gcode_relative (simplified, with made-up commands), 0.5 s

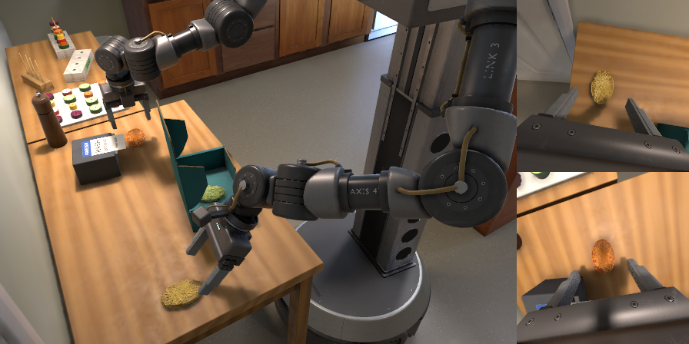R 607 -318 76, 1 -15 -99, -100 -9 0, 86. L 566 242 66, 61 -1 -79, -2 -100 0, 86. Base. Camera 625 727 707, -27 -71 -65, -93 37 -2

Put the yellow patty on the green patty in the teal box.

T2 G91 G1 X24.2 Y-0.3 Z-22.1 A0.1 B9.2 C1.7 S86.0
